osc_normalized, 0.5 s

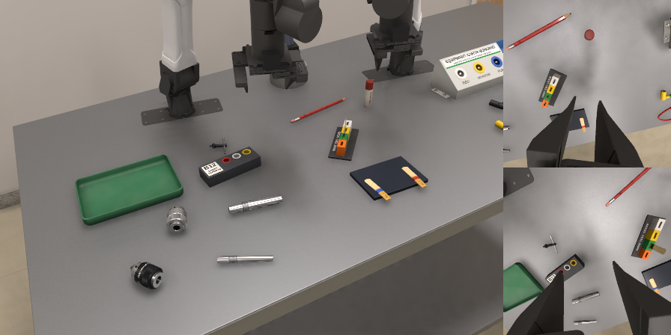R 284 -140 152, -7 0 -100, 17 99 -1, 75. L 287 117 151, 3 4 -100, 30 95 5, 34. Camera 1050 -351 566, -77 17 -61, 26 96 -6

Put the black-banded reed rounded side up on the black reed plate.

[0.167, -0.290, 0.000, 0.000, 0.000, -0.311, -1.00, -0.005, -0.256, -0.026, 0.105, -0.078, -0.536, 0.10]
